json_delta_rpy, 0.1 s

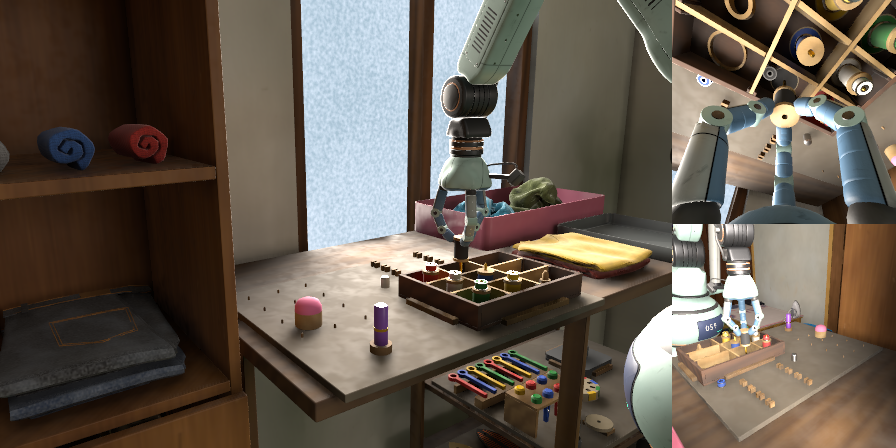R 384 -189 115, 1 0 -100, 36 93 0, 23, tips 0 -19 146, 17 10 146, -17 10 146. Base. Camera 1 731 366, 57 -79 -23, -81 -59 -2

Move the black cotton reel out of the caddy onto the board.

{"arm": {"position": {"x": 1.6, "y": 3.6, "z": 10.4}, "grip": 0.06}}
